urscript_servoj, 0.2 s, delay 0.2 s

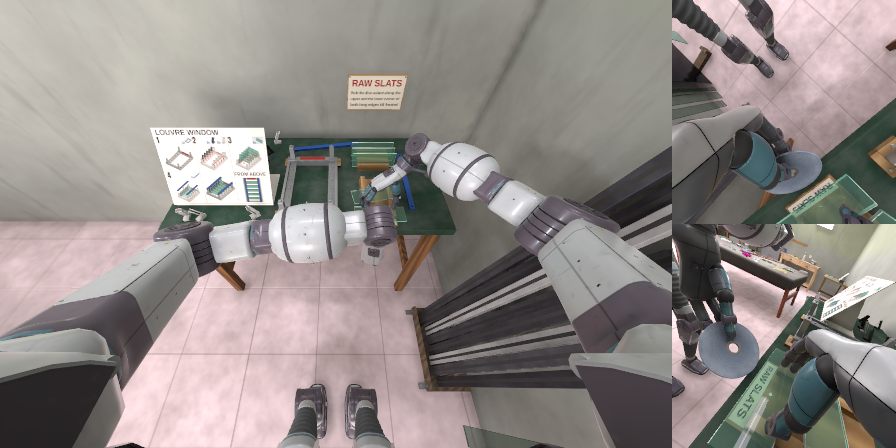R joints 66 34 -69 64 106 -78 -74, 684 -173 50, -20 1 -98, -11 99 3, 87, tips 22 4 153, 34 112 155, 10 111 154. L joints 59 19 -84 109 39 -83 -105, 524 -132 58, 76 -25 -60, 61 -3 79, 0, tips 19 -47 153, 34 -65 154, 8 -65 153. Torso joints 558. Base. Head 0 54. Camera 109 1 728, 58 0 -81, 0 -100 0
servoj([1.1521, 0.5954, -1.1962, 1.1100, 1.8538, -1.3657, -1.2975]) # right
rq_move(68) # right
set_thumb([0.022, 0.004, 0.153]) # right
set_index([0.034, 0.112, 0.155]) # right
set_middle([0.010, 0.111, 0.154]) # right
servoj([1.0287, 0.3401, -1.4629, 1.9066, 0.6734, -1.4487, -1.8374]) # left
rq_move(255) # left
set_thumb([0.019, -0.047, 0.153]) # left
set_index([0.034, -0.065, 0.154]) # left
set_middle([0.008, -0.065, 0.153]) # left
set_torso([0.558])
set_base([0.000, 0.000, 0.0000])
set_head([0.0016, 0.9507])

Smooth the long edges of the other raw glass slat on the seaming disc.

servoj([1.1561, 0.5969, -1.1867, 1.1148, 1.8483, -1.3674, -1.2958]) # right
rq_move(75) # right
set_thumb([0.020, 0.009, 0.153]) # right
set_index([0.034, 0.111, 0.155]) # right
set_middle([0.007, 0.115, 0.157]) # right
servoj([1.0314, 0.3388, -1.4630, 1.8876, 0.6692, -1.4306, -1.8500]) # left
set_thumb([0.022, -0.065, 0.146]) # left
set_index([0.032, -0.058, 0.151]) # left
set_middle([0.008, -0.055, 0.148]) # left
set_torso([0.556])
